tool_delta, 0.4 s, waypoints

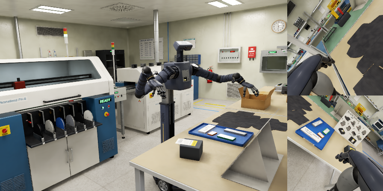R 104 312 1583, 0 100 0, 74 0 -68, 96, tips 15 -12 123, 21 106 124, 4 106 125, -13 107 122, -28 104 102. L 981 402 1921, 23 97 -4, -59 17 79, 96, tips 15 12 123, 21 -106 124, 4 -106 125, -13 -107 122, -28 -104 102. Base. Camera 1428, -1 19 98, 100 3 0

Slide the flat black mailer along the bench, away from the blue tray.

R500500500 L496538517478517480500t500500500m500500500 B500500500
